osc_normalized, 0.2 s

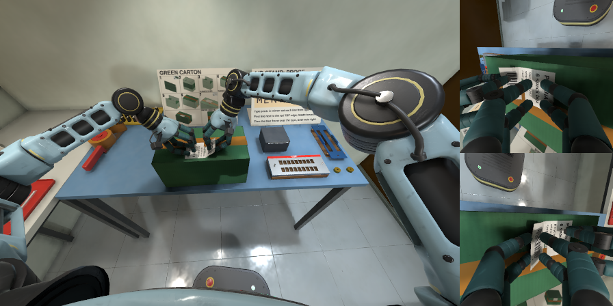R 505 107 191, -20 40 -90, -19 88 43, 9, tips 18 -13 130, 19 13 131, -19 11 130, -19 -12 130. L 487 186 187, 9 -57 -81, -13 81 -58, 11, tips 19 13 131, 19 -14 131, -19 -13 131, -19 13 131. Base. Head 6 49. Camera 131 10 581, 65 6 -75, 10 -100 0

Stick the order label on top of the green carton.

[0.000, -0.011, 0.000, -0.047, -0.010, -0.011, 0.75, 0.000, -0.007, 0.006, 0.000, 0.000, 0.000, 0.000, 0.002, 0.007, 0.000, -0.006, 0.006, 0.000, 0.000, 0.000, 0.000, 0.000, 0.000, 0.60, -0.003, 0.007, 0.007, 0.000, 0.000, 0.000, 0.000, 0.000, 0.000, 0.000, 0.000, 0.000, 0.000, 0.000, 0.000, 0.000, 0.000]
